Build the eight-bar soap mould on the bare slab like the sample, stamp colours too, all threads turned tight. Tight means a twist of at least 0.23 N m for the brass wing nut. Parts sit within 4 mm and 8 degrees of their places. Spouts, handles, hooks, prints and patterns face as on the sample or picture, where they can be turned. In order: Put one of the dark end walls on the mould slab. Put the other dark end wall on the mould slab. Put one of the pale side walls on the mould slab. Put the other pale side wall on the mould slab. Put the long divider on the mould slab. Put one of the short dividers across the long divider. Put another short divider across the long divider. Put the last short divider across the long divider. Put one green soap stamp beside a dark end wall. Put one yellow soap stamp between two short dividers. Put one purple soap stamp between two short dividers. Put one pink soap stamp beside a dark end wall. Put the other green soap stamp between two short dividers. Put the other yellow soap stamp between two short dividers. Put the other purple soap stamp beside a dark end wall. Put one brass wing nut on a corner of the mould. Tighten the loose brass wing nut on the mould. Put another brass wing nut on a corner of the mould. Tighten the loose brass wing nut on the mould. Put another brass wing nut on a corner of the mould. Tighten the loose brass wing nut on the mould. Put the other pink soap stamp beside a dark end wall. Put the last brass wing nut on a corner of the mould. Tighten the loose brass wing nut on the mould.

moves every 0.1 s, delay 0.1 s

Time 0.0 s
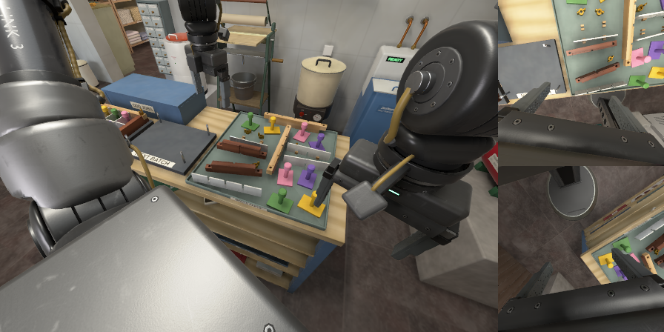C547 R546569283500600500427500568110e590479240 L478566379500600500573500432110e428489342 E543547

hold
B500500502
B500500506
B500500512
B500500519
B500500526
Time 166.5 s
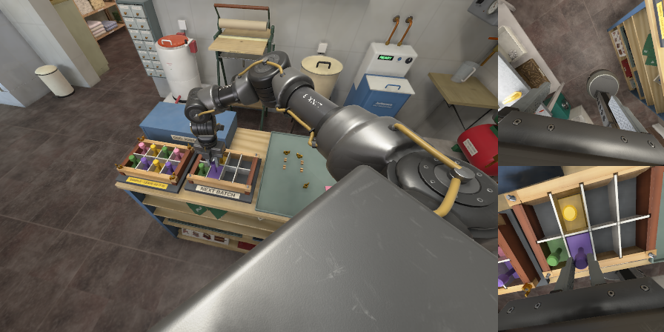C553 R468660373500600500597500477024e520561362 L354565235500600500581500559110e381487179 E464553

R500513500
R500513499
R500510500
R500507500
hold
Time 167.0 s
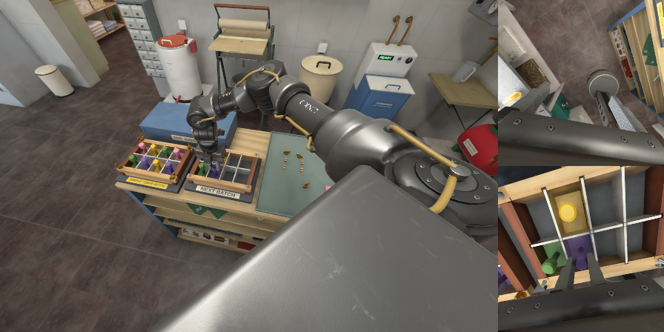C553 R468666373500600500597500477024e519565361 L354565235500600500581500559110e381487179 E464553

hold
hold
R501501500500500500513
hold
hold
hold
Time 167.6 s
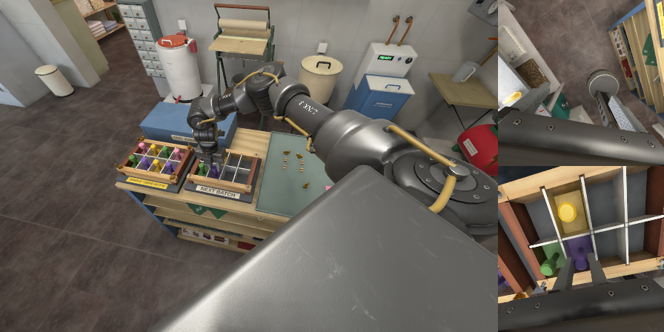C553 R468666373500600500597500477037e519565361 L354565236500600500581500559110e381487179 E464553

hold
hold
R500488500
R501476500
R510461499500499500500
R522456496e529467513
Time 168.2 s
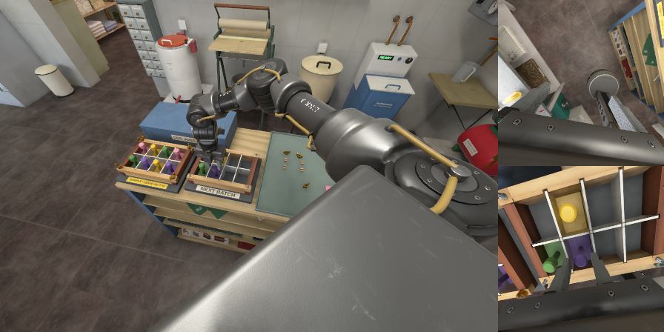C553 R468660373500600500597500477037e522559363 L354565235500600500581500559110e381487179 E464553

R541467493500498500500e543472516
R558483490
R568495489499498500500
R569499490499497500500
R567500490
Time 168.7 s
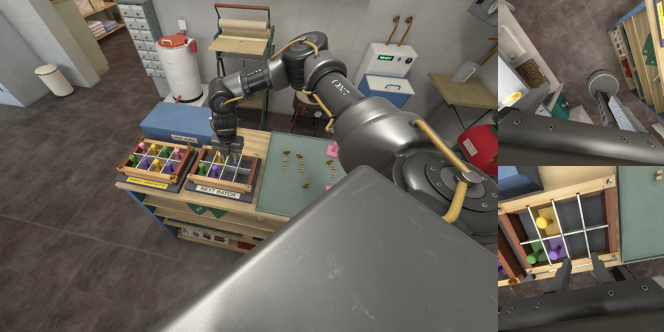C553 R493648369500600500598500481037e550551369 L354564236500600500581500559110e381487179 E464553

R567501489500497499500
R566500488500497499500
R567500488499497500500e566497489
R567500489499497500500
R568500489500497500500
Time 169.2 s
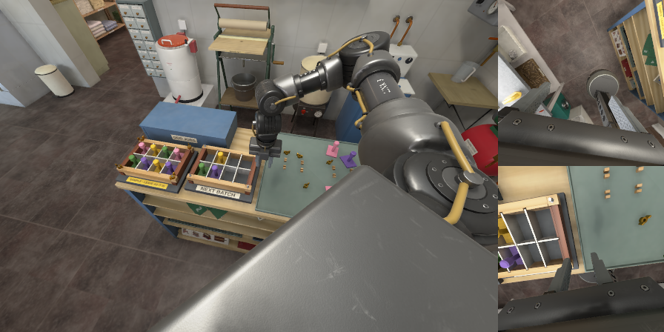C553 R527649364500600500599500486037e584550365 L354565236501600500581500559110e381487179 E464553

R567500489500497499500
R566500489
R567500489500498500500
R567500488500497500500
R567500488500497500500
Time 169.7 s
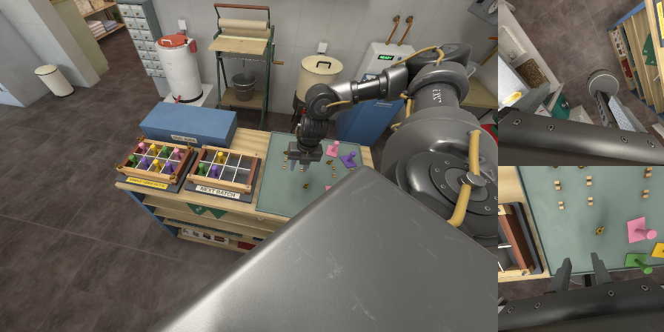C553 R557649358500600500599500490037e610552351 L354564235500600500581500559110e381487179 E464553

R567501489500497499500
R566504490500497499500
R563510490
R547524492500498500500
R530537495
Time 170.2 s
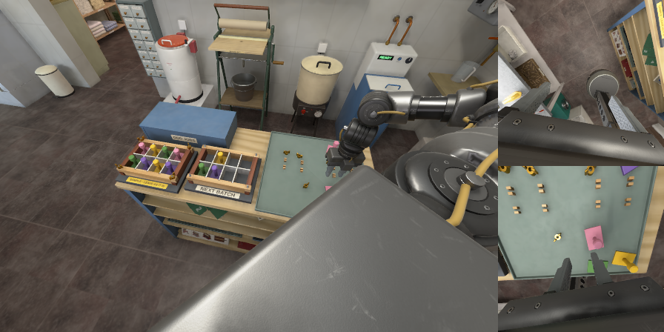C553 R590650353500600500600500495037e635554324 L354564235500600500581500559110e381487179 E464553

R513535499
R504524501
R500512501
hold
hold
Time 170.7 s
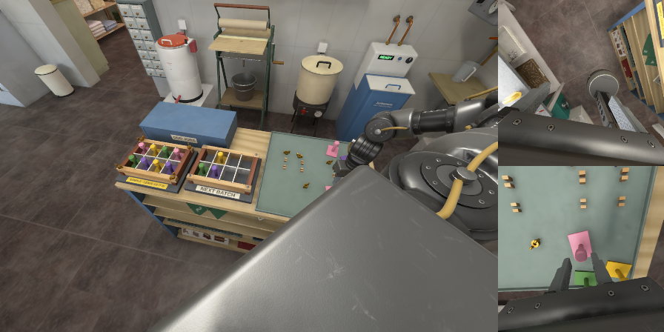C553 R598664351500600500600500496037e635554323 L354564235500600500581500559110e381487179 E464553

hold
hold
R499507501e495498509
R499513501e492497513
R500515499
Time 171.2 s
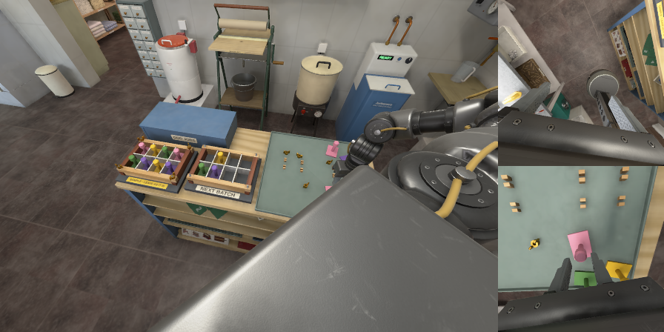C553 R598665352500600500600500496037e635554325 L354564236500600500581500559110e381487179 E464553

R500511500
R500507499
hold
hold
hold
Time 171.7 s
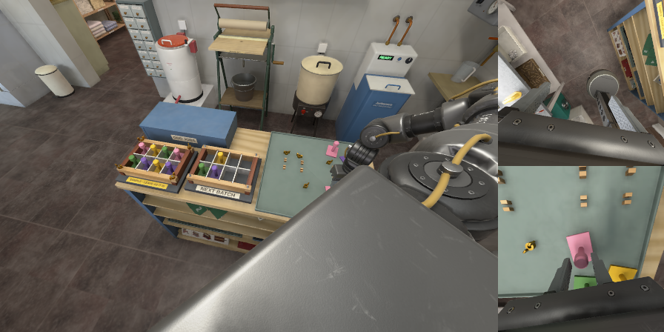C553 R598670352500600500600500496037e632554329 L354564235500600500581500559110e381487179 E464553

R500500501500500500482
hold
R500500500
hold
R500498499
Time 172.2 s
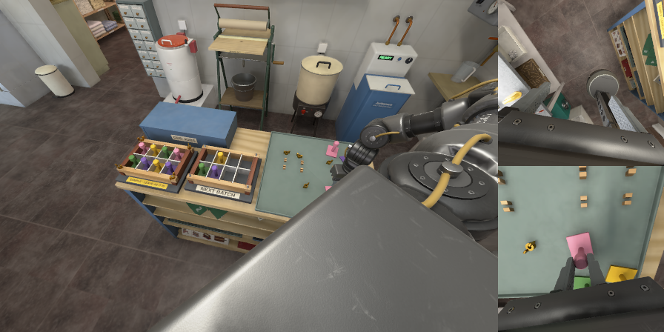C553 R598670352500600500600500496024e632554329 L354564235500600500581500559110e381487179 E464553

R500488500500500500494
R498476501
R492464503
R482459505499501500500
R467468511499502500500
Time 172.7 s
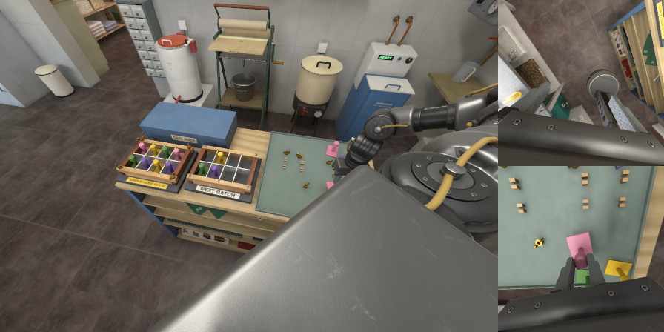C553 R596660352500600500600500496024e635553324 L354564236500600500581500559110e381487179 E464553

R453482517500503500500
R445494520500503499500
R444499520499503499500
R445500519499503500500
R445500519500503501500
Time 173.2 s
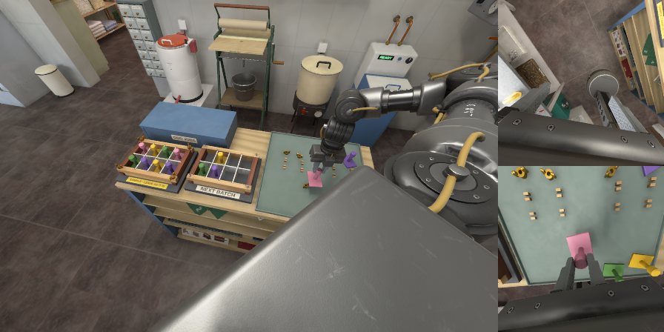C553 R569653362500600499600500490024e619555343 L354565235500600500581500559110e381487179 E464553

R445499519501503501500
R445500518501503500500e451502534
R444500519500503500500
R444500520500503500500
R444499520500503500500
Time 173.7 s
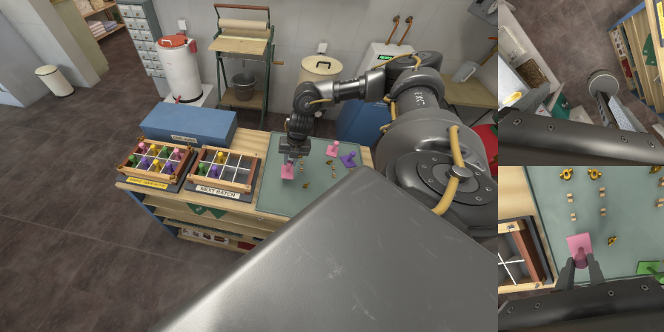C553 R544653371500600499599500485024e599556358 L354564235500600500581500559110e381487179 E464553

R446499519500503500500
R445499519501503500500
R446500518501503500500
R446500519501503501500
R450500518500503501500e450501506
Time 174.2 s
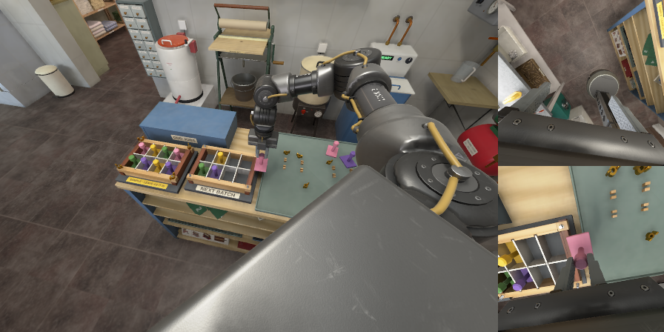C553 R516653381500600500598500480024e572559367 L354564235500600500581500559110e381487179 E464553

R461500514e457498504
R474499509500502500500e472498501
R488499504501501500500
hold
hold
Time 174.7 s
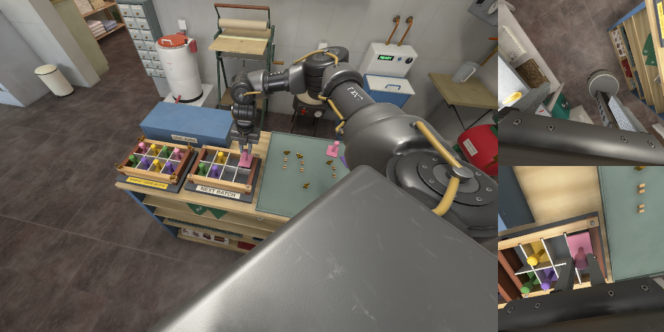C553 R502653386500600500597500477024e554559369 L354565236500600500581500559110e381487179 E464553

hold
hold
R500502500
R500505501
R501507501
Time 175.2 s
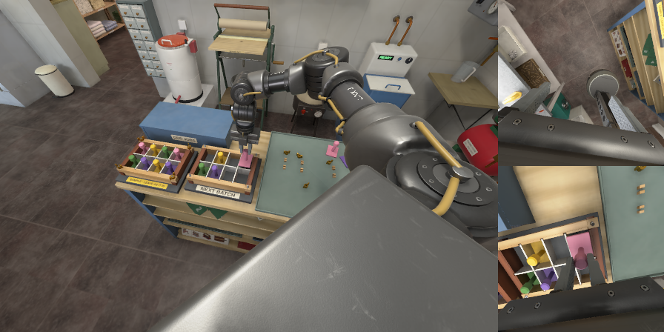C553 R502654386500600500597500477024e554559369 L354564235500600500581500559110e381487179 E464553

R501507500
R501507500
R500507500
hold
hold
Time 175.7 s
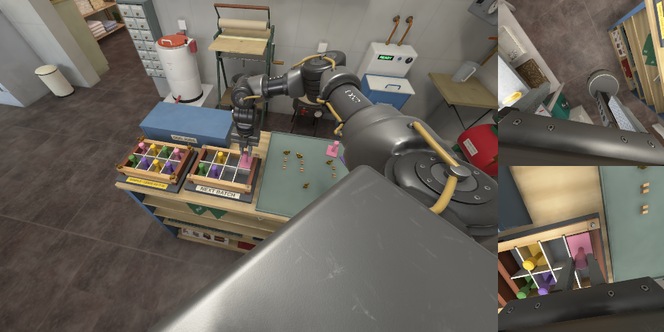C553 R502657386500600500597500477024e553561369 L354564235500600500581500559110e381487179 E464553

hold
hold
R500505500
R500510500
R500514500
R500513500
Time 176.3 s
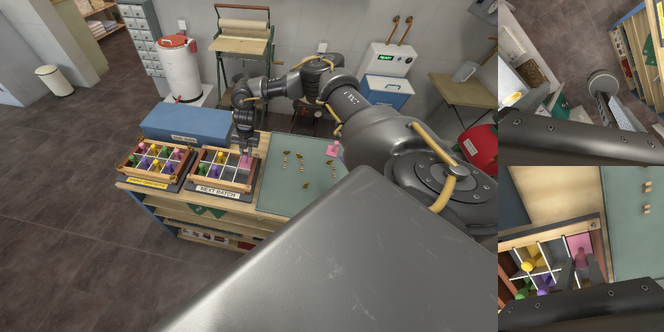C553 R502660386500600500597500477024e553563369 L354564235500600500581500559110e381487179 E464553

R501513500
R501512500
R500510500
R500506500
R500504500
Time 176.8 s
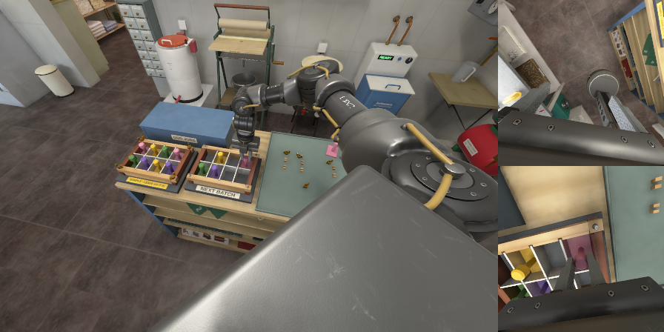C553 R502665386500600500597500477024e552566368 L354564235500600500581500559110e381487179 E464553

hold
hold
hold
R500501500500500500513
hold
hold
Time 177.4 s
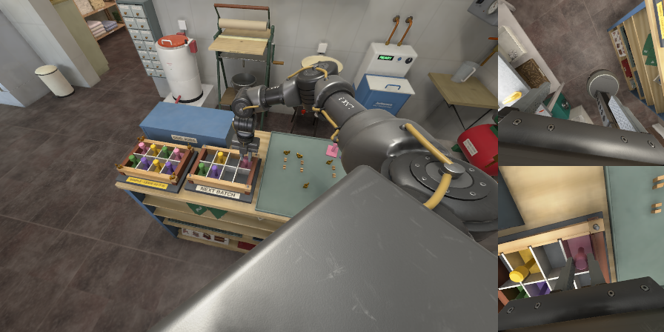C553 R502666386500600500597500477025e551567368 L354564236500600500581500559110e381487179 E464553

hold
hold
hold
R500487499
R502474498
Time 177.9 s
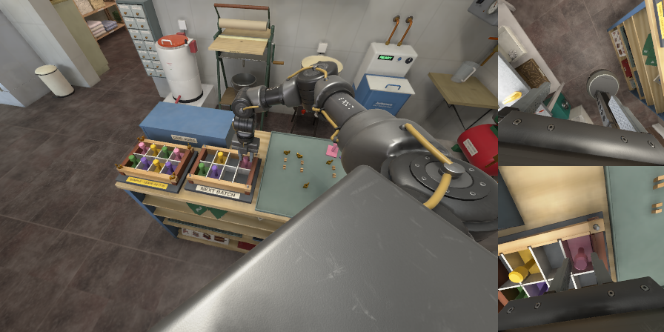C553 R502665386500600500597500477037e552566368 L354564235500600500581500559110e381487179 E464553

R510460493
R522456486500501500500
R538467475
R553484466499502500500e556490494
R560497461499502500500e561494489
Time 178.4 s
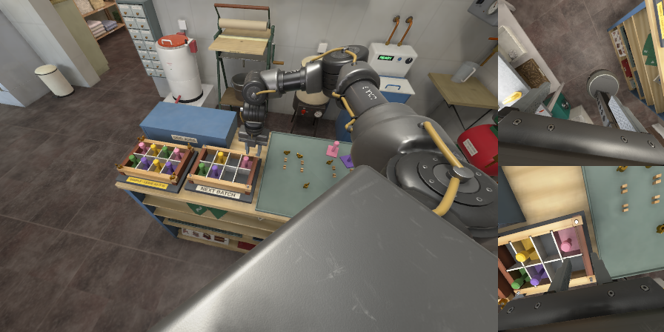C553 R515649377500600501597500475037e571557368 L354565236501600500581500559110e381487179 E464553

R561500460499502500500
R560501460499502500500
R560500460499503499500
R559500460
R559501460499502500500
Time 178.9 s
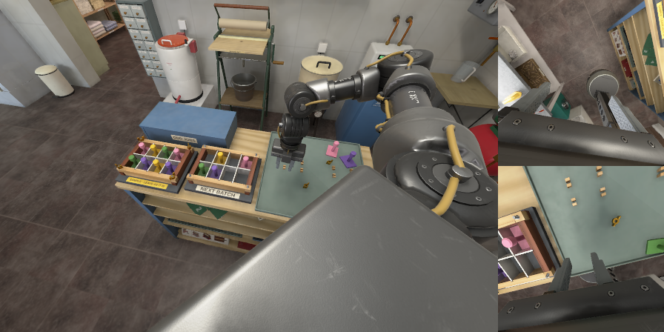C553 R545649357500600500596500472037e601556357 L354565235500600500581500559110e381487179 E464553

R559501460499502500500
R559500461500502500500
R559500460500502500500
R560500460499502500500
R560502460499502500500e550488432 Le500500501
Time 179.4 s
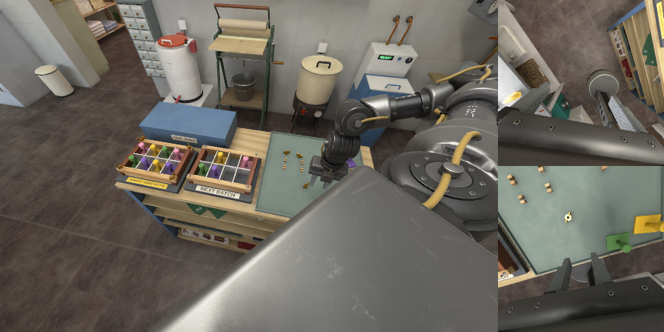C553 R572649339499600500595501469037e624555338 L354564235500600500581500559110e381487179 E464553

R556507463500502500500e543488431
R543523470500502500500e526495451 Le501502500
R530537480e510500480 Le499501500
R514536492e499502505
R506527499e493500515
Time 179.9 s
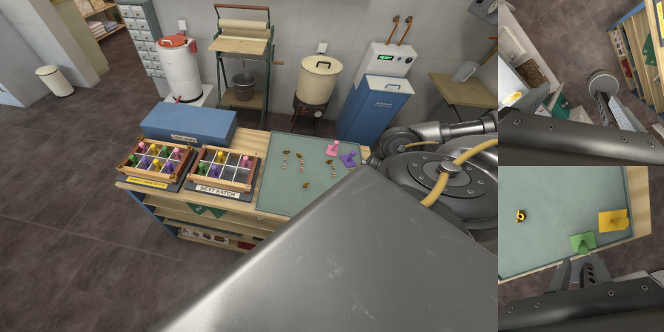C553 R594660324500600500594500466037e640550314 L354564236500600500581500559110e380487180 E464553

R500514501e494500513
Re497500506
hold
hold
hold
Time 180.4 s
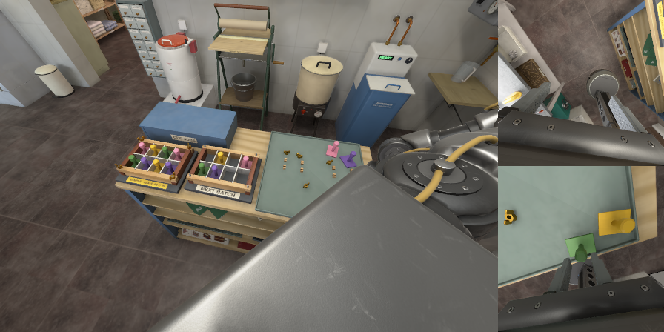C553 R594664324500600500594500466037e639550317 L354564236500600500581500559110e381487179 E464553

R500507501
R500513501500501500500e491502514
R500515500
R500512499
R500507499
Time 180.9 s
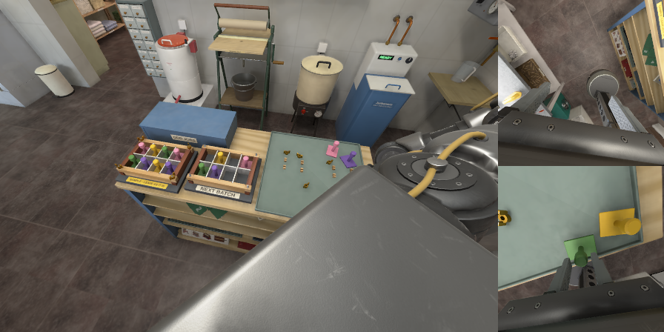C553 R595669324500600500594500465037e636551322 L354564235500600500581500559110e381487179 E464553

hold
hold
hold
hold
R500500501500500500482
hold
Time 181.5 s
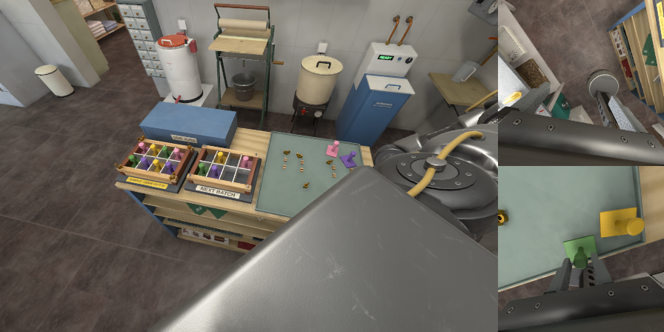C553 R594670324500600500594500465037e636552323 L354564235500600500581500559110e381487179 E464553

R500500500
hold
hold
hold
R500493500500500500494
R499482500
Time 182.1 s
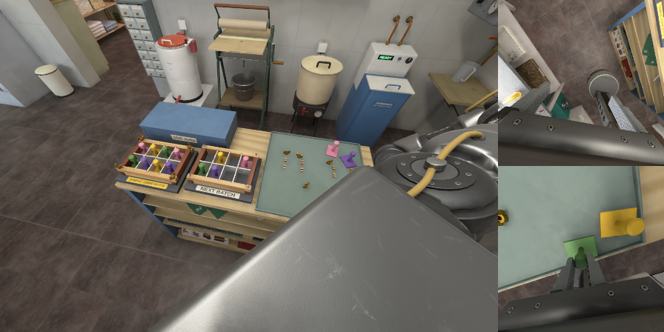C553 R594670324500600500594500465024e636552323 L354564235500600500581500559110e381487179 E464553

R499465500
R499449499
R496442505500502500500
R489445515500506499500
R480459531500511499500
